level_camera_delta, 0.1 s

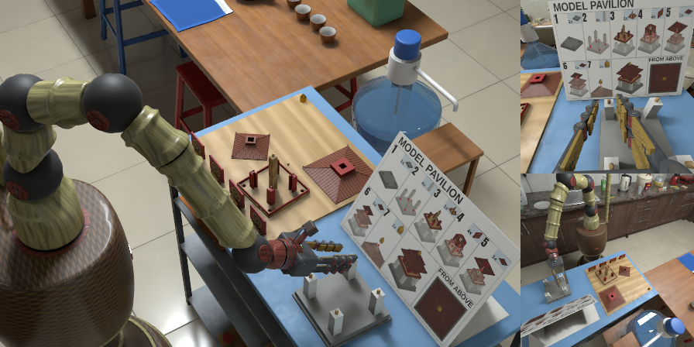R 170 1387 1028, 72 57 40, 48 1 -88, 36. Camera 1507, -1 73 68, 100 1 0

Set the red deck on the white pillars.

R478477522500498500508
